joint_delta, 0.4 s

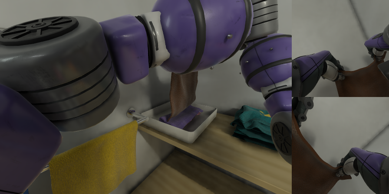R joints 117 18 -13 47 49 -62 -36, 750 -226 1411, 72 12 -69, 56 48 67, 0, tips 15 39 127, 25 50 126, 9 52 128, -10 43 56. L joints 145 -15 -86 53 35 -98 93, 611 -114 1411, 72 12 -69, -56 -48 -67, 0, tips 14 -38 126, 24 -52 126, 4 -50 126, -10 -43 56. Torso joints 462. Base. Head 0 15. Camera 166 0 1398, 97 0 -26, 0 -100 0

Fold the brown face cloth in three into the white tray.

R506519485504501435490500t502527491i496489496m497486493r500499501 L494484526485535479515500t502476491i497509496m501511494r500500500 B500500500 E500501
